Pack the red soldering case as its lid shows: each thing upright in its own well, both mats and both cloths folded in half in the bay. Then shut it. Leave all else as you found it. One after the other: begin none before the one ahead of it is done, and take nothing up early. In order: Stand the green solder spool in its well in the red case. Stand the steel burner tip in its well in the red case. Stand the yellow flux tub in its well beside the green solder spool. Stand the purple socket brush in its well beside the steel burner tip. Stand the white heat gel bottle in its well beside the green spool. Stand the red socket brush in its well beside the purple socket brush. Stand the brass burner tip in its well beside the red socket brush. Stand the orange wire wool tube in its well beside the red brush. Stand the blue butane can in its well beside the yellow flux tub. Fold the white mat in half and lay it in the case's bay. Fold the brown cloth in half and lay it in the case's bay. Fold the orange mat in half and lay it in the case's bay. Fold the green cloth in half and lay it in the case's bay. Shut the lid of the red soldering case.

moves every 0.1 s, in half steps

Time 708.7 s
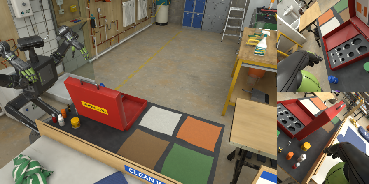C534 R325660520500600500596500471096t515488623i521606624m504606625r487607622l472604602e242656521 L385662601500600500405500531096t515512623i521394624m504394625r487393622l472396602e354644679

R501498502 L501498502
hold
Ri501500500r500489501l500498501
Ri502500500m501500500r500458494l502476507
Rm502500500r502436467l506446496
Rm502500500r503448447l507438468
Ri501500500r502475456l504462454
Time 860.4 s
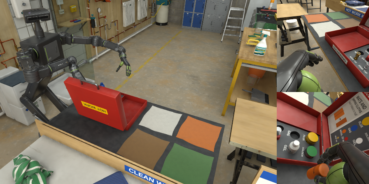C534 R395707562499600500564500423024t515526625i524564625m506566625r490543556l478542551e332653521 L463714639464579450418499557096t515512623i521394624m504394625r487393622l472396602e396669717

R570492531499514498500e570496551
R570494529500514500500e564494553
R572492528500514500500e561496558
R569494527499514498500e555500558
R571492524499514498500
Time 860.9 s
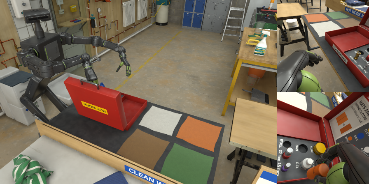C534 R416706570499600500553500415024t515526625i524564625m506566625r490543556l478542551e349653536 L463714639464579450418498557096t515512623i521394624m504394625r487393622l472396602e396669717

R573492517499514498500
R575498509500514500500
R577498500499514498500
R575498492499512498500
R573498486499512498500
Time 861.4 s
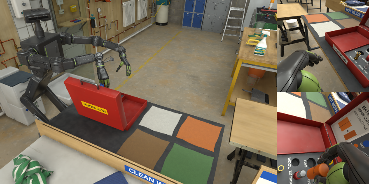C534 R439705572499600500540500408024t515526625i524564625m506566625r490543556l478542551e361653554 L463714640464579450418499557096t515512623i521394624m504394625r487393622l472396602e396669717

R566500484500510500500
R554504485500508500500
R544510486499508498500
R526526491
R511542493
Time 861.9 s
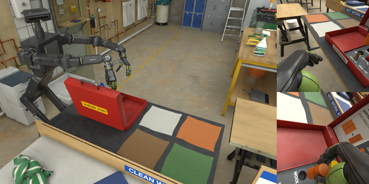C534 R452709570498600500534501406024t515526625i524564625m506566625r490543556l478542551e368656575 L463714640464579450418499557096t515512623i521394624m504394625r487393622l472396602e396669718

R502548493
R497544497
R495538497
R493532498
R494526500
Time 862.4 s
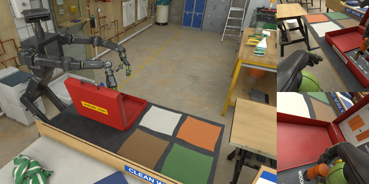C534 R453721569499600500534500406024t515526625i524564625m506566625r490543556l478542551e368663579 L463714640464579450418499557096t515512623i521394624m504394625r487393622l472396602e396669718

R494520500
R494516500i498494499m500492497
R493510498
R493504498
hold
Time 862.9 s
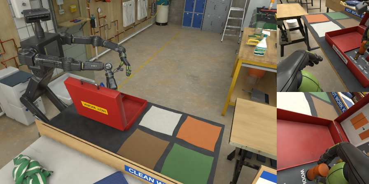C534 R453724569499600500534500406024t515526625i523564626m506566625r490543556l478542551e368665582 L463714640464579450418499557096t515512623i521394624m504394625r487393622l472396602e396669718

hold
R492496500500502500500
hold
R494496500
hold
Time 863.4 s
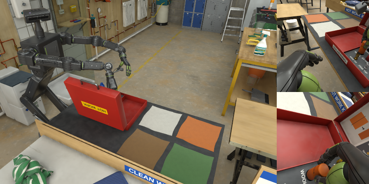C534 R453724569499600500533500406024t515526625i523564626m506566625r490543556l478542551e368665584 L463714640464579450418499557096t515512623i521394624m504394625r487393622l472396602e396669718

hold
hold
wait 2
R491498498501500498500
hold
R491498498501500498500
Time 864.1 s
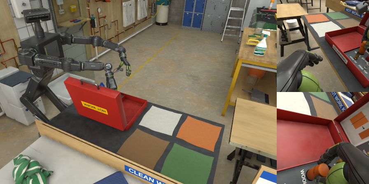C534 R453724569500600500533500406024t515526625i523564626m506566625r490543556l478542551e368665581 L463714640464579450418499557096t515512623i521394624m504394625r487393622l472396602e396669718

R494500500503500495500
R493500498
hold
hold
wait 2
R491496498
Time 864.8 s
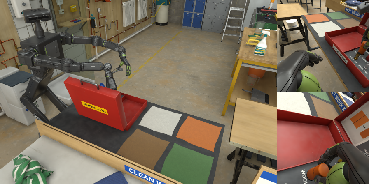C534 R453725569502600502533501406024t515526625i523564626m506566625r490543556l478542551e367666577 L463714640464579450418499557096t515512623i521394624m504394625r487393622l472396602e396669718

R489496497
Re499494496
hold
hold
hold
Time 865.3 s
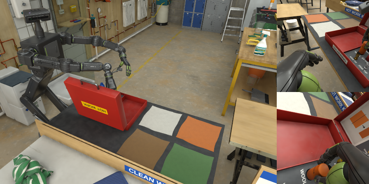C534 R452725569502600501533501406024t515526625i523564626m506566625r490543556l478542551e367665575 L463714640464579450418499557096t515512623i521394624m504394625r487393622l472396602e396669718

R496498499
R496500499
hold
R496500499
hold
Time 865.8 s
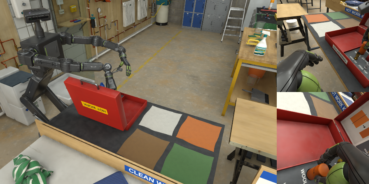C534 R452725569502600502533501406024t515526625i523564626m506566625r490543556l478542551e367665576 L463714640464579450418499557096t515512623i521394624m504394625r487393622l472396602e396669718

R496498501
hold
hold
hold
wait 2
R493498498
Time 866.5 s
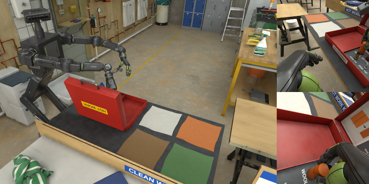C534 R453725570502600502533501406024t515526625i523564626m506566625r490543556l478542551e367665577 L463714640464579450418499557096t515512623i521394624m504394625r487393622l472396602e396669717

hold
hold
R496500499
R496502499
R494502500
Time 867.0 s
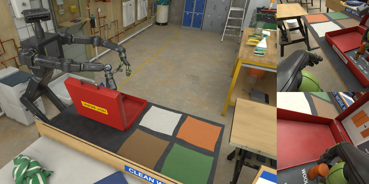C534 R453726569502600502533501406024t515526625i523564626m506566625r490543556l478542551e367666578 L463714640464579450418499557096t515512623i521394624m504394625r487393622l472396602e396669718

R493500498
R493500498
hold
hold
R494498500
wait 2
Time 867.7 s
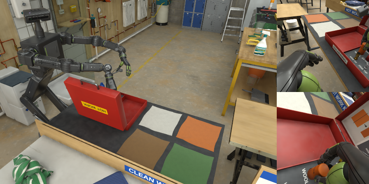C534 R453727570502600502533501406024t515526625i523564626m506566625r490543556l478542551e367666577 L463714640464579450418499557096t515512623i521394624m504394625r487393622l472396602e396669718

R495506497e500510506 L498506499e502510493
R495518497e500522506 L498518499e502524493
R494524500e500530506 L496526499e502530493
R496516499e500522506 L496516499e498522492
hold
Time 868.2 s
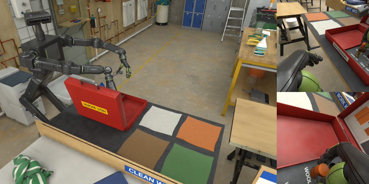C534 R453732569502600502533501406024t515526625i523564626m506566625r490543556l478542551e367671577 L463719640464579450418499557096t515512623i521394624m504394625r487393622l472396602e396674717

hold
hold
hold
Rt500511497i499495498m500493497
Rt500505499i500498499m500497499
Rt500499500i500501500m500501500
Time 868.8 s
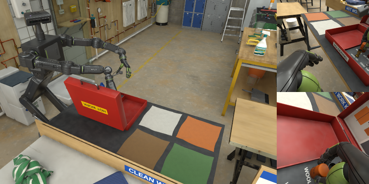C534 R453732569502600502533501406025t515525625i523564625m506566625r490543556l478542551e367671577 L463719640464579450418499557096t515512623i521394624m504394625r487393622l472396602e396674717

Rt500498500i500503500m500503500
Rt500496500i500505500m500505500
Rt500493500i500510500m500508500r500498504l501498502
Rt500495500i500508500m500506500r500499503l501497503
Rt500498500i500504500m500503500r500498507l500498505
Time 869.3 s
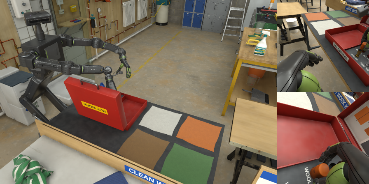C534 R453732569502600502534501406040t515519625i523574626m506574625r490542559l479539553e367671577 L463719640464579450418499557096t515512623i521394624m504394625r487393622l472396602e396674717

Rr500500504
Rr500500504l500500502
Rr500500502l501500502
Rr500500502
Rr500500502l501500502
Rl500500502
Rr500499501
R494492500r500499501
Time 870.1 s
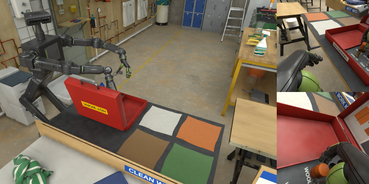C534 R453732569502600502533501406040t515520625i523574625m506574625r490541565l478539559e367671577 L463719640464579450418499557096t515512623i521394624m504394625r487393622l472396602e396674717

R494486500
R496482499
R495478497
R494472500
R494470500
